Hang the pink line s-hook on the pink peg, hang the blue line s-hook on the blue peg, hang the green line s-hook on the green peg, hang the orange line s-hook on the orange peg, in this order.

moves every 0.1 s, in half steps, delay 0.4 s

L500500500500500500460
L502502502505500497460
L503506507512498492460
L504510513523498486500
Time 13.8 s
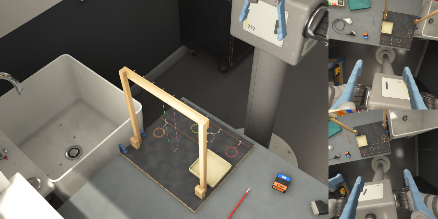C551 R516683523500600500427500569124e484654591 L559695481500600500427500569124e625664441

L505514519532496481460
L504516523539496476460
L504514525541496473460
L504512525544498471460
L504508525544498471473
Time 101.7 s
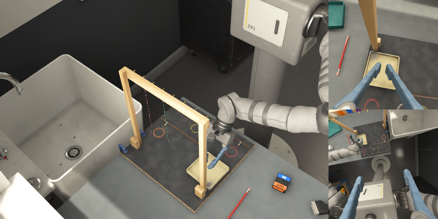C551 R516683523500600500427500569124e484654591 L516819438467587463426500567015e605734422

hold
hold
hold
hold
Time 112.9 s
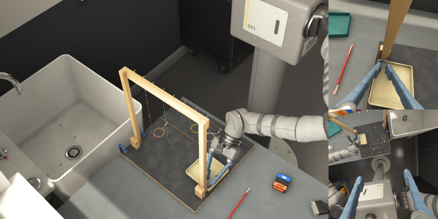C551 R516683523500600500427500569124e484654591 L516827424457577452426501567012e612741421

hold
hold
hold
hold
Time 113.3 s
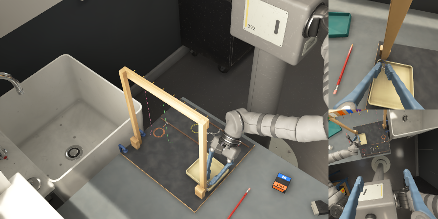C551 R516683523500600500427500569124e484654591 L516827424457577452426501567012e612741421

hold
hold
hold
hold
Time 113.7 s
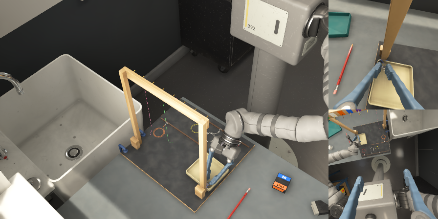C551 R516683523500600500427500569124e484654591 L516827424457577452426501567012e612741421

hold
hold
hold
hold
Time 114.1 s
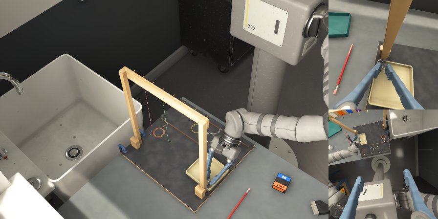C551 R516683523500600500427500569124e484654591 L516827424457577452426501567012e612741421

hold
hold
hold
hold
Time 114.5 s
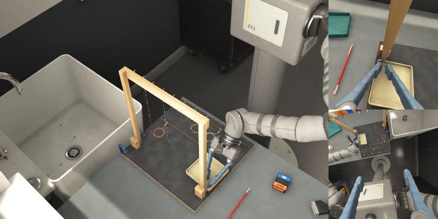C551 R516683523500600500427500569124e484654591 L516827424457577452426501567012e612741421

hold
hold
hold
hold
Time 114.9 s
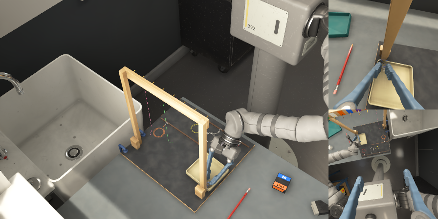C551 R516683523500600500427500569124e484654591 L516827424457577452426501567012e612741421

hold
hold
hold
hold
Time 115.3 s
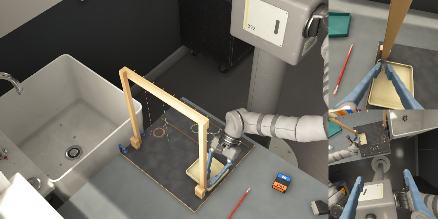C551 R516683523500600500427500569124e484654591 L516827424457577452426501567012e612741421

hold
hold
hold
hold
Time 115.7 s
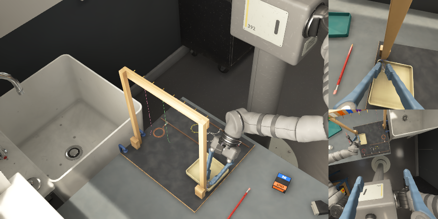C551 R516683523500600500427500569124e484654591 L516827424457577452426501567012e612741421

hold
hold
hold
hold
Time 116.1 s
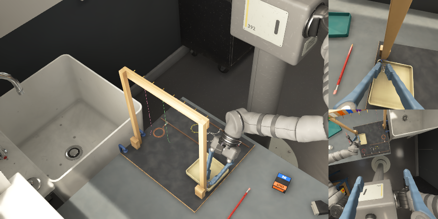C551 R516683523500600500427500569124e484654591 L516827424457577452426501567012e612741421

hold
hold
hold
hold
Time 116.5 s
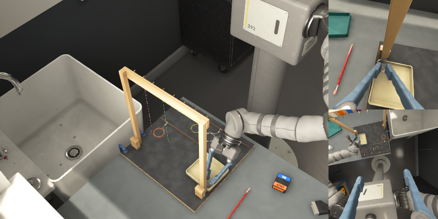C551 R516683523500600500427500569124e484654591 L516827424457577452426501567012e612741421

hold
hold
hold
hold
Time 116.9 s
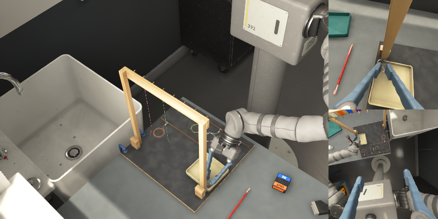C551 R516683523500600500427500569124e484654591 L516827424457577452426501567012e612741421

hold
hold
hold
hold
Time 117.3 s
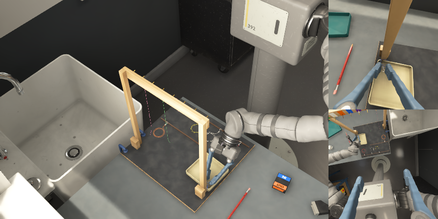C551 R516683523500600500427500569124e484654591 L516827424457577452426501567012e612741421

hold
hold
hold
hold
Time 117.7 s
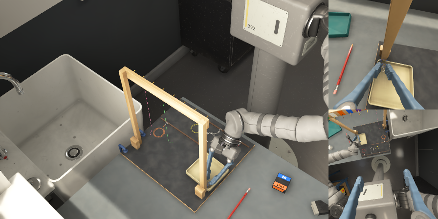C551 R516683523500600500427500569124e484654591 L516827424457577452426501567012e612741421

hold
hold
hold
hold
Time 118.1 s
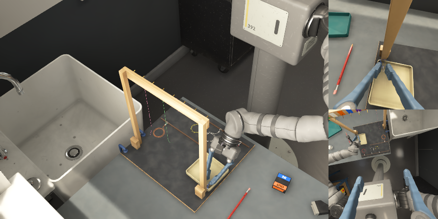C551 R516683523500600500427500569124e484654591 L516827424457577452426501567012e612741421

hold
hold
hold
hold
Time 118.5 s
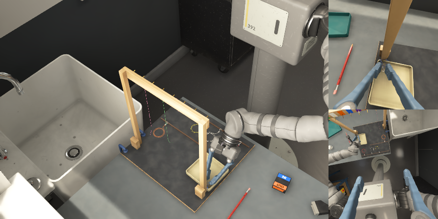C551 R516683523500600500427500569124e484654591 L516827424457577452426501567012e612741421

hold
hold
hold
hold
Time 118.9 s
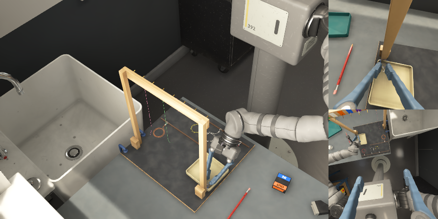C551 R516683523500600500427500569124e484654591 L516827424457577452426501567012e612741421

hold
hold
hold
hold
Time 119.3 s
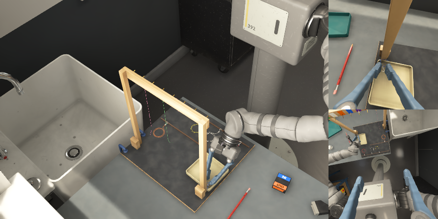C551 R516683523500600500427500569124e484654591 L516827424457577452426501567012e612741421

hold
hold
hold
hold
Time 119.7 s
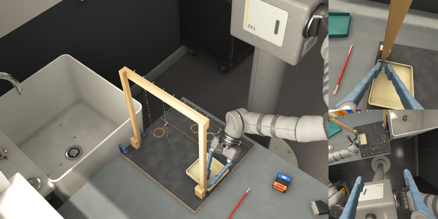C551 R516683523500600500427500569124e484654591 L516827424457577452426501567012e612741421

hold
hold
hold
hold
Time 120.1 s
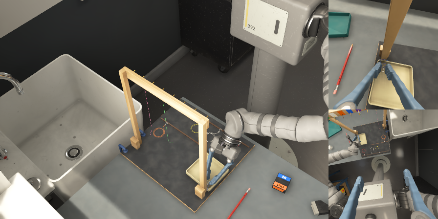C551 R516683523500600500427500569124e484654591 L516827424457577452426501567012e612741421

hold
hold
hold
hold
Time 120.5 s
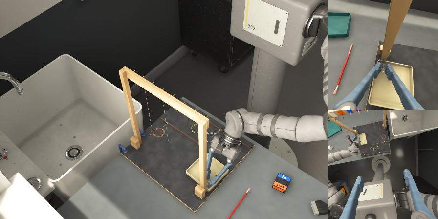C551 R516683523500600500427500569124e484654591 L516827424457577452426501567012e612741421

hold
hold
hold
hold
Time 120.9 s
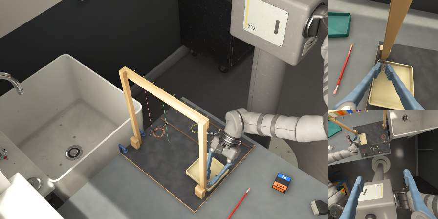C551 R516683523500600500427500569124e484654591 L516827424457577452426501567012e612741421

hold
hold
hold
hold
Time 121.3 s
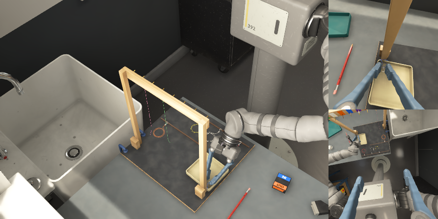C551 R516683523500600500427500569124e484654591 L516827424457577452426501567012e612741421

hold
hold
hold
hold
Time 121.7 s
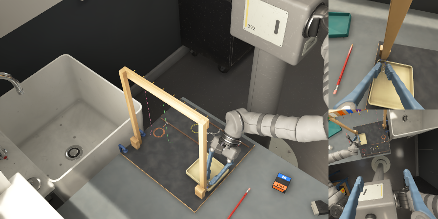C551 R516683523500600500427500569124e484654591 L516827424457577452426501567012e612741421

hold
hold
hold
hold
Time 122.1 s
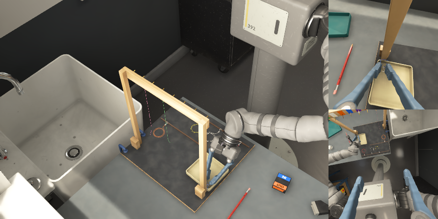C551 R516683523500600500427500569124e484654591 L516827424457577452426501567012e612741421

hold
hold
hold
hold
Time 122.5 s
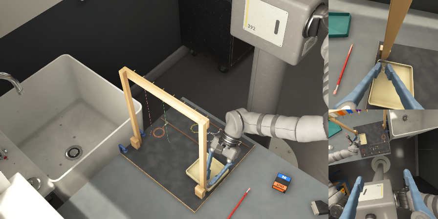C551 R516683523500600500427500569124e484654591 L516827424457577452426501567012e612741421

hold
hold
hold
hold
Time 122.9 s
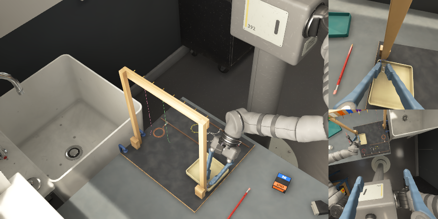C551 R516683523500600500427500569124e484654591 L516827424457577452426501567012e612741421

hold
hold
hold
hold
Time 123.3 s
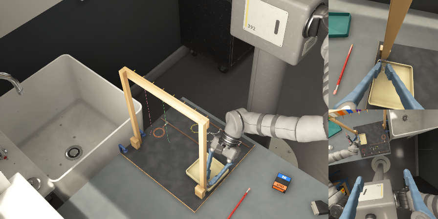C551 R516683523500600500427500569124e484654591 L516827424457577452426501567012e612741421

hold
hold
hold
hold
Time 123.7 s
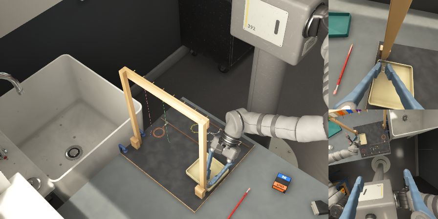C551 R516683523500600500427500569124e484654591 L516827424457577452426501567012e612741421

hold
hold
hold
hold
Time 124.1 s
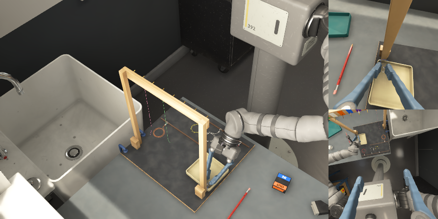C551 R516683523500600500427500569124e484654591 L516827424457577452426501567012e612741421

hold
hold
hold
hold
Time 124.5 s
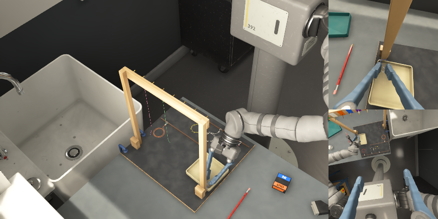C551 R516683523500600500427500569124e484654591 L516827424457577452426501567012e612741421

hold
hold
hold
hold
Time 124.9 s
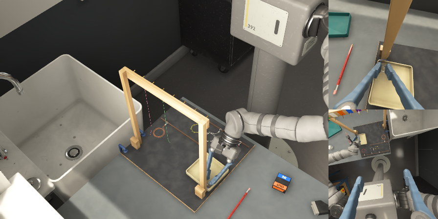C551 R516683523500600500427500569124e484654591 L516827424457577452426501567012e612741421

hold
hold
hold
hold
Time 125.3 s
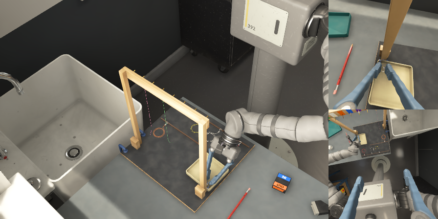C551 R516683523500600500427500569124e484654591 L516827424457577452426501567012e612741421

hold
hold
hold
hold
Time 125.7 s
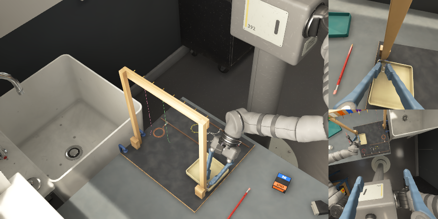C551 R516683523500600500427500569124e484654591 L516827424457577452426501567012e612741421

hold
hold
hold
hold
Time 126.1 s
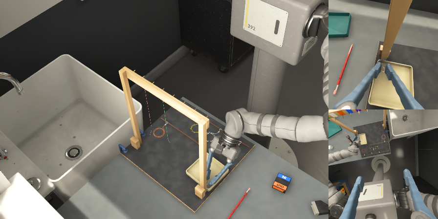C551 R516683523500600500427500569124e484654591 L516827424457577452426501567012e612741421

hold
hold
hold
hold
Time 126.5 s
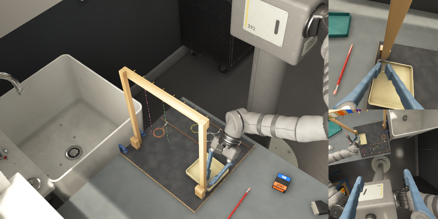C551 R516683523500600500427500569124e484654591 L516827424457577452426501567012e612741421

hold
hold
hold
hold
